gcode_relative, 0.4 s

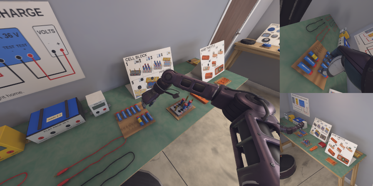R 457 27 108, 14 12 -98, -63 78 0, 11, tips 13 23 105, 12 56 105, 6 36 62, -8 34 55, -18 33 50. Base. Camera 132 13 528, 70 12 -70, 17 -99 0

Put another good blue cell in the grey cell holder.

G91 G1 X-4.8 Y13.6 Z-26.7 A-0.8 B0.9 C0.5 S11.0
